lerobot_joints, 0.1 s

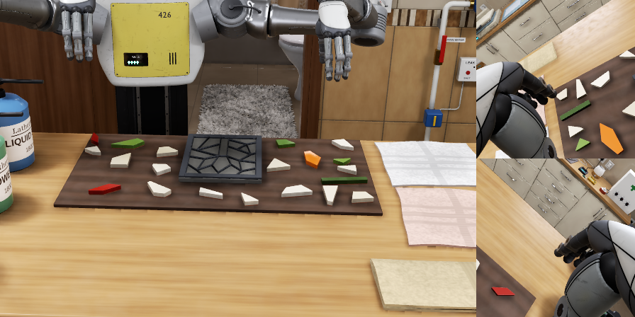R joints 94 58 -44 96 -105 103 -126, 603 -137 318, -1 -1 -100, 100 0 -1, 104, tips 9 -10 133, 25 112 135, 7 113 135, -11 113 131. L joints 41 82 -4 128 80 -96 49, 546 405 238, -1 -1 -100, -100 0 1, 104, tips 9 10 133, 25 -112 135, 7 -113 135, -11 -113 131. Torso joints 616. Base. Camera 2043 -18 733, -89 13 -43, 14 99 1
{"right_j1.pos": 93.6, "right_j2.pos": 57.7, "right_j3.pos": -44.4, "right_j4.pos": 96.0, "right_j5.pos": -104.6, "right_j6.pos": 102.7, "right_j7.pos": -126.3, "right_grip.pos": 100, "right_thumb_x.pos": 8.8, "right_thumb_y.pos": -9.9, "right_thumb_z.pos": 133.1, "right_index_x.pos": 24.9, "right_index_y.pos": 112.2, "right_index_z.pos": 134.9, "right_middle_x.pos": 6.5, "right_middle_y.pos": 112.7, "right_middle_z.pos": 135.3, "right_ring_x.pos": -11.4, "right_ring_y.pos": 113.1, "right_ring_z.pos": 131.4, "left_j1.pos": 40.9, "left_j2.pos": 82.0, "left_j3.pos": -4.1, "left_j4.pos": 127.5, "left_j5.pos": 79.9, "left_j6.pos": -95.7, "left_j7.pos": 48.9, "left_grip.pos": 100, "left_thumb_x.pos": 8.8, "left_thumb_y.pos": 9.9, "left_thumb_z.pos": 133.1, "left_index_x.pos": 24.9, "left_index_y.pos": -112.5, "left_index_z.pos": 134.8, "left_middle_x.pos": 6.5, "left_middle_y.pos": -112.6, "left_middle_z.pos": 135.3, "left_ring_x.pos": -11.4, "left_ring_y.pos": -113.3, "left_ring_z.pos": 131.3, "t1.pos": 616.4, "forward.pos": 0.0, "left.pos": 0.0, "turn_left.pos": 0.0}

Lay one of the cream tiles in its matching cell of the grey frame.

{"right_j1.pos": 93.2, "right_j2.pos": 58.4, "right_j3.pos": -44.1, "right_j4.pos": 96.6, "right_j5.pos": -104.4, "right_j6.pos": 102.6, "right_j7.pos": -126.2, "right_grip.pos": 100, "right_thumb_x.pos": 8.8, "right_thumb_y.pos": -9.9, "right_thumb_z.pos": 133.1, "right_index_x.pos": 24.9, "right_index_y.pos": 112.2, "right_index_z.pos": 134.9, "right_middle_x.pos": 6.5, "right_middle_y.pos": 112.7, "right_middle_z.pos": 135.4, "right_ring_x.pos": -11.4, "right_ring_y.pos": 113.0, "right_ring_z.pos": 131.4, "left_j1.pos": 41.8, "left_j2.pos": 82.0, "left_j3.pos": -4.6, "left_j4.pos": 127.9, "left_j5.pos": 79.9, "left_j6.pos": -96.1, "left_j7.pos": 49.5, "left_grip.pos": 100, "left_thumb_x.pos": 8.8, "left_thumb_y.pos": 9.9, "left_thumb_z.pos": 133.1, "left_index_x.pos": 24.9, "left_index_y.pos": -112.5, "left_index_z.pos": 134.8, "left_middle_x.pos": 6.5, "left_middle_y.pos": -112.6, "left_middle_z.pos": 135.3, "left_ring_x.pos": -11.4, "left_ring_y.pos": -113.2, "left_ring_z.pos": 131.3, "t1.pos": 616.4, "forward.pos": -19.4, "left.pos": -32.6, "turn_left.pos": -0.1}
